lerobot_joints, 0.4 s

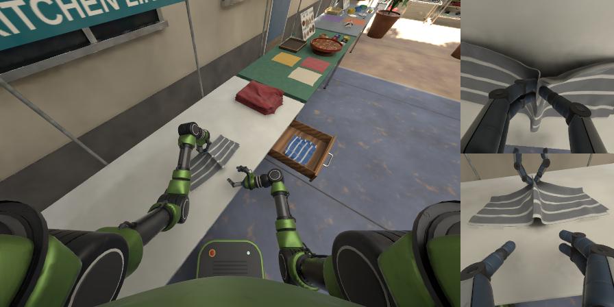R joints 0 -5 93 69 -93 16, 504 -24 832, 57 68 -47, 76 -64 0, 69, tips 0 -44 145, 12 43 147, -12 42 147. L joints -3 23 83 22 -75 143, 650 153 859, -4 2 -100, 77 -64 -4, 0, tips 0 10 145, 12 -7 146, -12 -7 146. Torso joints 617. Base. Head 0 55. Camera 106 0 1612, 57 0 -82, 0 -100 0
{"right_j1.pos": 0.0, "right_j2.pos": -4.5, "right_j3.pos": 93.2, "right_j4.pos": 68.9, "right_j5.pos": -92.7, "right_j6.pos": 16.5, "right_grip.pos": 55, "right_thumb_x.pos": 0.0, "right_thumb_y.pos": -44.0, "right_thumb_z.pos": 145.5, "right_index_x.pos": 11.5, "right_index_y.pos": 42.7, "right_index_z.pos": 146.5, "right_middle_x.pos": -11.5, "right_middle_y.pos": 42.4, "right_middle_z.pos": 146.7, "left_j1.pos": -3.1, "left_j2.pos": 23.2, "left_j3.pos": 82.6, "left_j4.pos": 22.4, "left_j5.pos": -75.3, "left_j6.pos": 143.4, "left_grip.pos": 0, "left_thumb_x.pos": 0.0, "left_thumb_y.pos": 10.3, "left_thumb_z.pos": 144.9, "left_index_x.pos": 11.5, "left_index_y.pos": -7.0, "left_index_z.pos": 146.3, "left_middle_x.pos": -11.5, "left_middle_y.pos": -7.2, "left_middle_z.pos": 145.9, "t1.pos": 617.5, "forward.pos": 0.0, "left.pos": 0.0, "turn_left.pos": 0.0, "pan.pos": 0.0, "tilt.pos": 55.0}

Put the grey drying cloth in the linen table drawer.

{"right_j1.pos": -2.1, "right_j2.pos": -2.9, "right_j3.pos": 92.2, "right_j4.pos": 67.7, "right_j5.pos": -91.4, "right_j6.pos": 18.8, "right_grip.pos": 55, "right_thumb_x.pos": 0.0, "right_thumb_y.pos": -44.3, "right_thumb_z.pos": 145.5, "right_index_x.pos": 11.5, "right_index_y.pos": 43.0, "right_index_z.pos": 146.6, "right_middle_x.pos": -11.5, "right_middle_y.pos": 42.8, "right_middle_z.pos": 146.7, "left_j1.pos": -3.1, "left_j2.pos": 23.2, "left_j3.pos": 82.6, "left_j4.pos": 22.4, "left_j5.pos": -75.3, "left_j6.pos": 143.5, "left_grip.pos": 0, "left_thumb_x.pos": 0.0, "left_thumb_y.pos": -20.4, "left_thumb_z.pos": 124.6, "left_index_x.pos": 11.5, "left_index_y.pos": 18.9, "left_index_z.pos": 131.9, "left_middle_x.pos": -11.5, "left_middle_y.pos": 16.7, "left_middle_z.pos": 132.9, "t1.pos": 617.5, "forward.pos": 0.0, "left.pos": -0.2, "turn_left.pos": 0.0, "pan.pos": 0.0, "tilt.pos": 54.8}
